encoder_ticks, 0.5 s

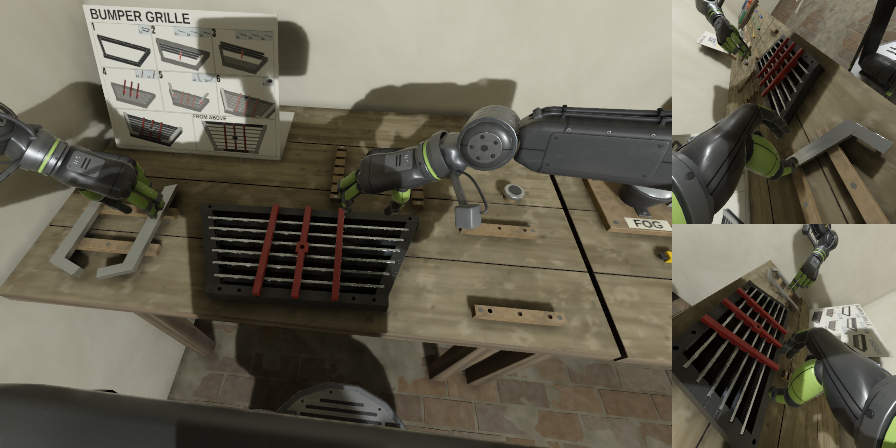R joints 95 39 -107 109 105 -30 -34, 436 -13 113, 16 15 -98, 0 99 15, 55, tips 15 12 124, 23 82 125, 6 82 125, -10 40 66, -22 39 60. L joints 58 81 -67 87 -54 72 84, 410 413 79, 16 -4 -99, -2 100 -4, 39, tips 15 -20 124, 24 -74 125, 7 -74 125, -10 -40 66, -22 -39 59. Torso joints 447. Base. Head 6 55. Camera 94 10 545, 57 6 -82, 11 -99 0
3133,2495,828,3285,3242,1701,1663,55,15,12,124,23,82,125,6,82,125,-10,40,66,-22,39,60,2707,2972,1290,3039,1432,2868,2999,39,15,-20,124,24,-74,125,7,-74,125,-10,-40,66,-22,-39,59,447,0,0,2048,2117,2675

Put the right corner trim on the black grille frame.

2953,2593,1031,3046,3557,1543,1275,56,15,11,124,23,82,125,6,82,125,-10,40,66,-21,39,60,2679,2989,1276,3054,1424,2837,2969,39,15,-20,124,24,-74,125,7,-73,125,-10,-40,66,-21,-39,59,445,0,0,2048,2117,2675
